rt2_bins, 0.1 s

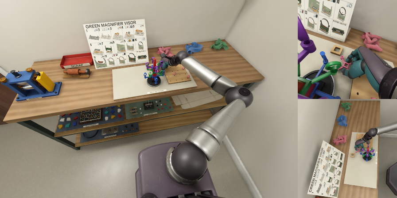R 688 -24 27, -2 41 -91, 100 3 0, 15, tips 15 25 124, 15 68 126, 7 43 74, -10 40 66, -21 40 59. Base. Camera 14 143 642, 57 -8 -82, -13 -99 0

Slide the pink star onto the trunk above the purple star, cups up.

0 128 128 128 128 128 128 235 128 128 128 128 128 128 128 128 128 128 128 128 128 128 128 128 128 128
